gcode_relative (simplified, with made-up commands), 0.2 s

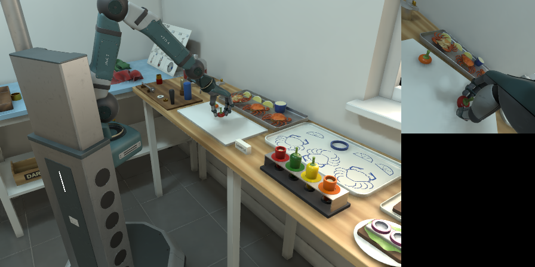R 444 -266 57, 0 0 -100, 80 -60 0, 27, tips 15 25 125, 24 67 125, 6 67 126. Base. Camera -632 -863 605, 74 48 -46, 53 -85 -4

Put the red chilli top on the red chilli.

G91 G1 X-21.8 Y-34.2 Z14.4 A0.0 B0.0 C-4.9 S12.7
